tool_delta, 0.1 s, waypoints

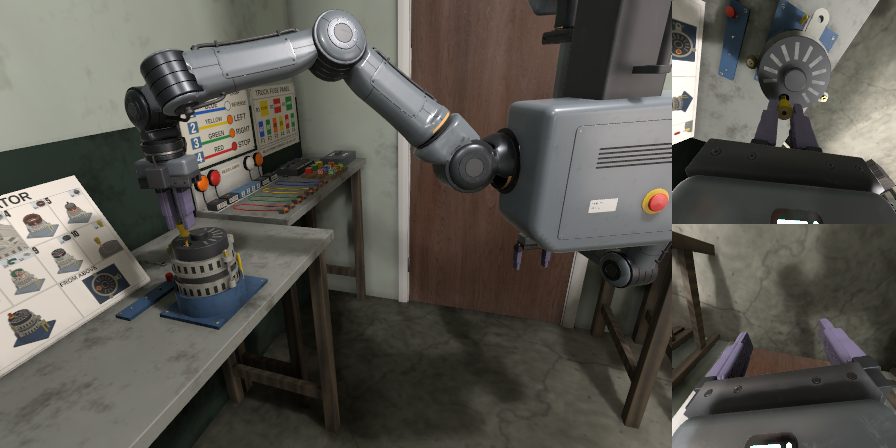R 672 703 1204, 0 100 0, -100 0 -5, 94. L -313 243 653, 0 100 0, 99 0 -11, 21. Base. Camera 1288, -3 38 92, 100 7 0

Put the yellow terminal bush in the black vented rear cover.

R501500501 L500500520500501501480 B500500500
